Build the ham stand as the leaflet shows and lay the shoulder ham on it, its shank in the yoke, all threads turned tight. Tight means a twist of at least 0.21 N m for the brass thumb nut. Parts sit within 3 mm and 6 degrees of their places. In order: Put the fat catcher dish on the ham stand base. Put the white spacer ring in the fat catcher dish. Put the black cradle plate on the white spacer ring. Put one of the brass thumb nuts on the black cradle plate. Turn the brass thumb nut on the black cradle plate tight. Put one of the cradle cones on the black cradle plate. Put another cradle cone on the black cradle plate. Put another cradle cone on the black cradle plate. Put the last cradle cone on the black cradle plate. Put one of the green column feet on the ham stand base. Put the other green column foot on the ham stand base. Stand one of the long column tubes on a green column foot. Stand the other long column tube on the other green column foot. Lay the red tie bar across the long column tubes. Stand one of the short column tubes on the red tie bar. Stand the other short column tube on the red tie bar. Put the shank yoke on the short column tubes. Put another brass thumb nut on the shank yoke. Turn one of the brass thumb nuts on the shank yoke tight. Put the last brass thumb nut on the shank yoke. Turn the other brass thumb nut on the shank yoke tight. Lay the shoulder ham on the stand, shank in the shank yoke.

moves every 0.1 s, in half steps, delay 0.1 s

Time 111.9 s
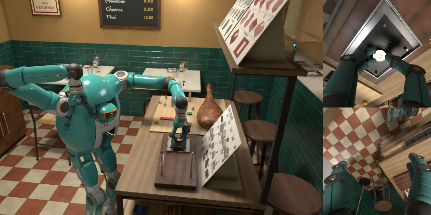C525 R407645519500600500556500583126t500425646i512574647m488574647e333597519 L527705581501600501417501444016t500525643i512491646m488493646e511647653

Lt500490497i500513495m500511495
Lt500501500i500500501m500500499
Lt500502500i500499500m500499500
L493500490t500503500i500499499m500498499
Lt500504500i500499498m500498499
Lt500507501i500491499m500490499
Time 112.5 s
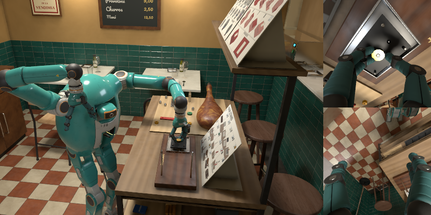C525 R407645519500600500556500583126t500425646i512574647m488574647e333597519 L526705581500600500417500444023t500527643i512485647m488487647e511647653

Lt500506502i500486499m500483499
Lt500503502i500486499m500482499
Lt500498501i500493500
L500500500t500495501i500499501m500498501
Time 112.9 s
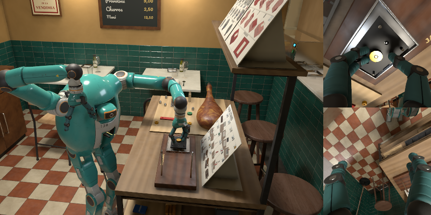C525 R407646518500600500556500583126t500425646i512574647m488574647e333597519 L526705580500600500416500445044t500533645i512472646m488471646e511647652

Li500502501m500503501
hold
hold
hold
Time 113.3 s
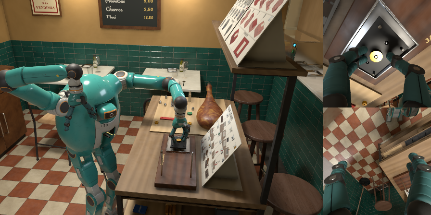C525 R407645518500600500556500583126t500425646i512574647m488574647e333597519 L526705580500600500416500445038t500528646i512473647m488472647e511647652

L500486502
L502462502
L509448527500496500500
L516452565500492500500
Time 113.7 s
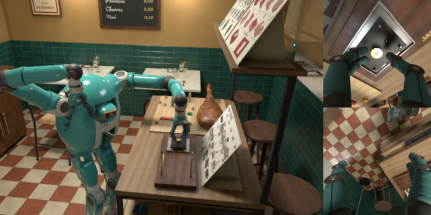C525 R407645518500600500556500583126t500425646i512574647m488574647e333597519 L527699582500600500417500444038t500528646i512473647m488473647e511643654

L527470598500488500500
L532486614500484500500
L531496620500484500500
L531498620502484500500e488484606
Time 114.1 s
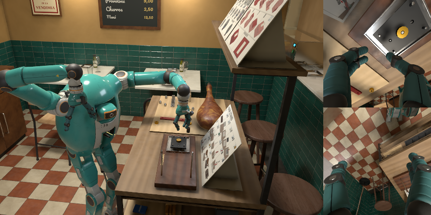C525 R407645518500600500556500583126t500425646i512574647m488574647e333597519 L532694605501600499423500436038t500528646i512473647m488473647e512640676

L533500620502484502500e480480603
L533498620500484502500
L533502622500484500500
L533498620500482500500
